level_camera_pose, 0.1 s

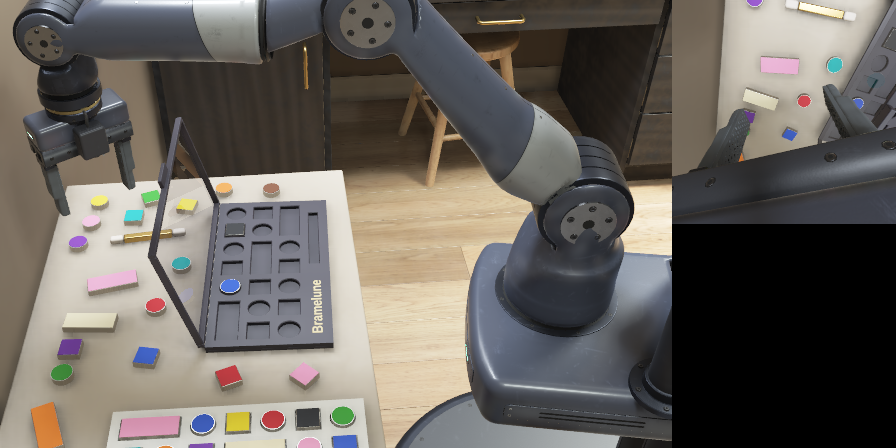R -307 617 810, 0 100 1, 80 0 60, 77. Base. Camera 781, -1 64 77, 100 1 0
R423654452500600501580500560077 B500500500

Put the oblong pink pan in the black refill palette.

R422666453500600501588499547077
